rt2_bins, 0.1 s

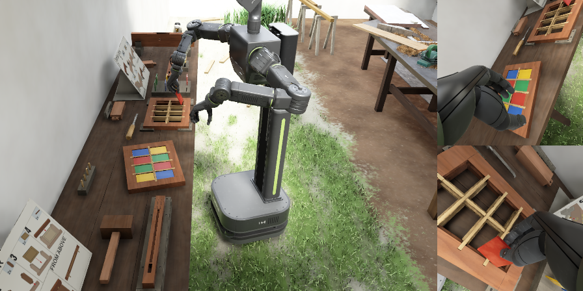R 395 -243 120, -39 6 -92, 87 -28 -40, 0, tips 13 33 104, 18 46 105, 3 45 105, -10 44 102, -24 43 92. L 398 357 268, 0 0 -100, -70 72 0, 39, tips 13 -14 105, 17 -65 106, 3 -65 105, -11 -66 102, -23 -68 92. Base. Camera 747 1710 1076, -25 -79 -55, -96 28 2

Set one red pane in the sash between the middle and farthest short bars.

0 135 141 126 128 135 127 255 128 128 128 128 128 128 128 128 128 128 128 128 128 128 128 128 128 128 128 128 128 130 128 128 128 128 128 128 128 128 128 128 128 128 128 128 128 128 128 128
